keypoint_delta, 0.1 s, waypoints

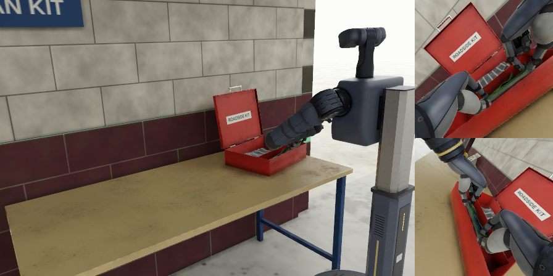R 547 560 1967, -29 96 -4, -95 -29 -12, 0, tips 18 40 123, 18 56 124, 7 45 62, -10 43 56, -22 42 51. L 457 563 1880, -24 92 30, 58 39 -72, 0, tips 15 -36 125, 17 -52 126, 6 -44 68, -10 -41 61, -21 -40 55. Base. Camera 697, -1 25 97, 100 4 0

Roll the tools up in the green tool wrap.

R499500500502500501502501501t499514494i501486494m500500500r500500500l500500500 L496500495501502495496499502t500490497i501508498m500500501r500500500l500500501 B500500500
